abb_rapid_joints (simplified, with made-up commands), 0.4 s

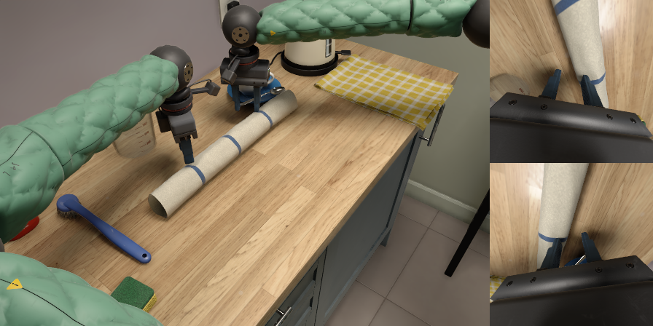R joints 111 16 -106 77 -69 85 -85, 878 41 980, -1 0 -100, 62 79 -1, 39. L joints 124 42 -122 99 113 -79 130, 795 239 979, -1 0 -100, -99 14 1, 39. Torso joints 501. Camera 123 409 1579, 66 -31 -69, -46 -89 -5
T_ROB_R: MoveAbsJ [110.6,16.4,-106.2,77.3,-68.7,84.9,-84.9], v10, fine, tool0;
T_ROB_R: g_MoveTo 38.6;
T_ROB_L: MoveAbsJ [124.1,42.1,-121.7,99.4,113.4,-79.5,130.0], v10, fine, tool0;
T_ROB_L: g_MoveTo 39.0;
Set_torso [501.1];

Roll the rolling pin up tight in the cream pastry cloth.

T_ROB_R: MoveAbsJ [110.0,15.7,-106.2,75.6,-69.2,84.6,-85.8], v30, fine, tool0;
T_ROB_R: g_MoveTo 38.7;
T_ROB_L: MoveAbsJ [123.4,41.9,-121.6,98.2,112.8,-79.2,129.3], v30, fine, tool0;
